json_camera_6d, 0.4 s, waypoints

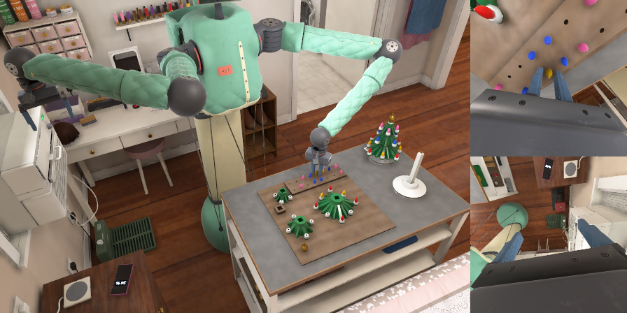R -611 -121 1123, 9 75 65, -88 37 -31, 110. L 394 72 1615, 9 75 65, -84 -30 46, 24. Base. Camera 1977, -9 -76 -65
{"right": {"position": [-0.611, -0.121, 1.123], "rotation": [0.471, 0.544, -0.694, -0.878, 0.368, -0.308], "gripper": 0.110}, "left": {"position": [0.394, 0.072, 1.615], "rotation": [-0.542, 0.583, -0.606, -0.836, -0.300, 0.459], "gripper": 0.024}, "base": [0.000, 0.000, 0.000]}

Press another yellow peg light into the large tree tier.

{"right": {"position": [-0.611, -0.121, 1.123], "rotation": [0.471, 0.544, -0.695, -0.878, 0.367, -0.308], "gripper": 0.110}, "left": {"position": [0.393, 0.074, 1.617], "rotation": [-0.542, 0.582, -0.606, -0.836, -0.301, 0.459], "gripper": 0.024}, "base": [0.000, 0.000, 0.000]}
